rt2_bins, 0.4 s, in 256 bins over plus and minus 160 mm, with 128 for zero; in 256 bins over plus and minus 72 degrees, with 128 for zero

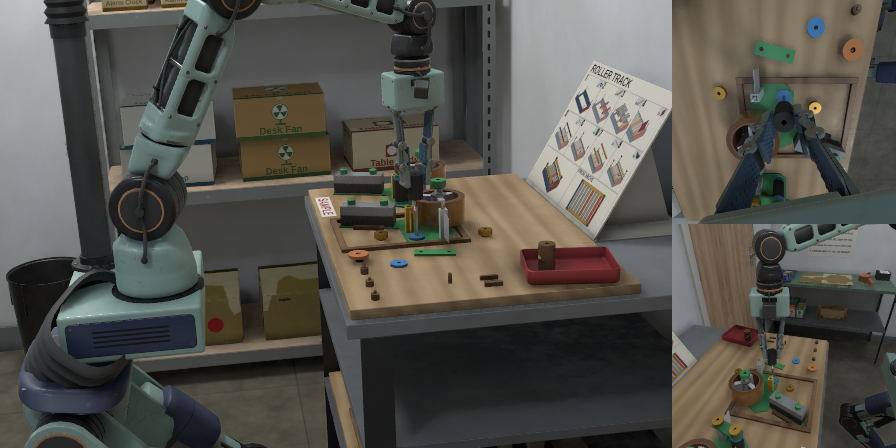R 489 144 144, 0 0 -100, -97 -26 0, 26. Base. Camera 160 -1558 614, 10 95 -31, 99 -12 -5

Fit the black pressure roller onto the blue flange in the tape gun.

0 129 127 116 128 128 128 218 128 128 128
